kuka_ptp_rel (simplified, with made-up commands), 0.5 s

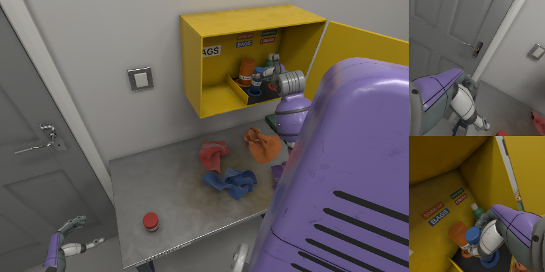R joints 85 26 -3 85 5 -78 86, 718 -383 408, 84 28 -47, 31 -95 -1, 31, tips 15 20 124, 21 65 125, 3 66 126, -13 63 122. L joints 157 115 -147 124 67 -18 70, 450 316 172, 43 -75 -50, -87 -50 0, 80, tips 15 1 125, 21 -94 125, 4 -94 125, -13 -95 122. Torso joints 429. Base. Camera 89 118 824, 65 -28 -70, -38 -92 2

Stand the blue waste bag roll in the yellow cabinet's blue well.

R: PTP_REL {A1 -0.19, A2 -0.34, A3 -0.11, A4 -1.78, A5 -0.34, A6 1.94, A7 0.07}
R: GRIP(16.2)
L: GRIP(80.6)
